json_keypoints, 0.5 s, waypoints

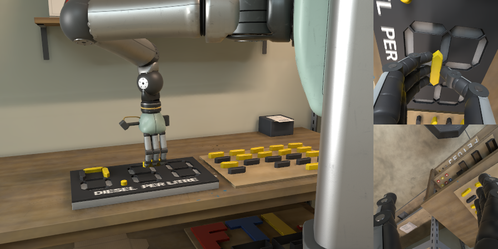R 396 -144 276, 0 0 -100, 0 100 0, 126, tips 0 -75 145, 23 74 147, 0 74 147, -23 74 147. L 283 546 75, -1 -1 -100, 80 60 -1, 12, tips 0 15 144, 23 -13 146, 0 -14 146, -23 -15 147. Base. Camera -683 144 425, 93 28 -23, 29 -96 -1
{"right": {"points": [396.6, -143.8, 396.4, 396.2, -217.0, 276.5, 396.2, -70.9, 276.3], "thumb": [0.0, -75.3, 145.1], "index": [23.0, 73.6, 146.7], "middle": [0.0, 73.6, 146.7], "ring": [-23.0, 73.6, 146.7]}, "left": {"points": [283.6, 546.1, 195.4, 295.4, 555.2, 75.2, 270.0, 535.9, 75.5], "thumb": [0.0, 15.1, 144.3], "index": [23.0, -13.5, 146.4], "middle": [0.0, -14.4, 146.3], "ring": [-23.0, -15.3, 146.5]}, "base": [0.0, 0.0, 0.000]}

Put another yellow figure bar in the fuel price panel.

{"right": {"points": [396.5, -144.2, 396.8, 396.4, -217.4, 276.8, 396.4, -71.3, 276.7]}, "left": {"points": [224.3, 648.8, 195.4, 231.9, 655.8, 75.4, 216.3, 643.3, 75.4], "thumb": [0.0, 7.9, 141.8], "index": [23.0, -8.2, 144.5], "middle": [0.0, -10.8, 145.0], "ring": [-23.0, -11.5, 145.2]}, "base": [-0.2, -0.2, 0.000]}
